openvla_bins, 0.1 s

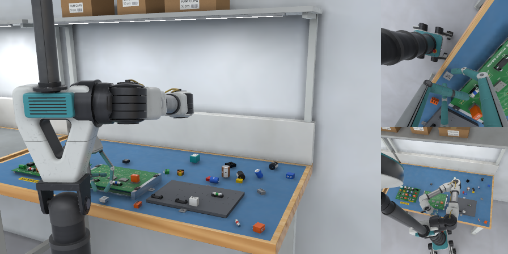R -331 228 1347, 12 97 21, 38 -24 89, 58, tips 0 53 154, 23 13 200, -23 13 200. Base. Camera 599, -2 -97 -25

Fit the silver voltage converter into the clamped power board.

130 132 129 131 130 135 85 128 128 128 128 128 128 128 128 128 128 128 128
